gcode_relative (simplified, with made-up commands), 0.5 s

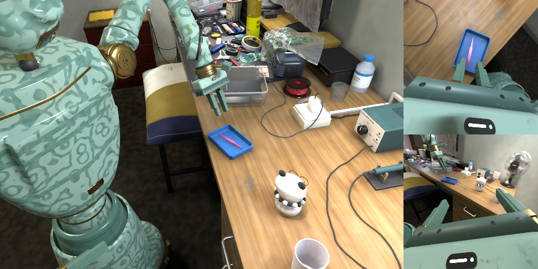R 483 -183 199, 21 97 -10, 91 -16 38, 110. L 371 388 117, 46 -13 -88, -29 -96 -1, 23. Camera 758 -292 687, -43 62 -65, 85 53 -5

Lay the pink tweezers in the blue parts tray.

M2
